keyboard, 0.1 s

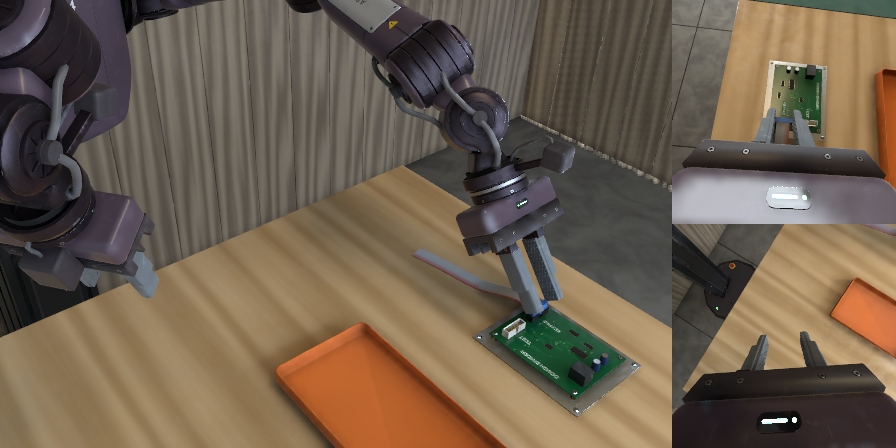R -194 411 490, 11 89 44, 96 0 -26, 46. L 226 530 599, 38 80 -47, -78 0 -63, 24. Camera 570, 0 58 81, 100 0 0

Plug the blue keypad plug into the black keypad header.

L> f3 x24
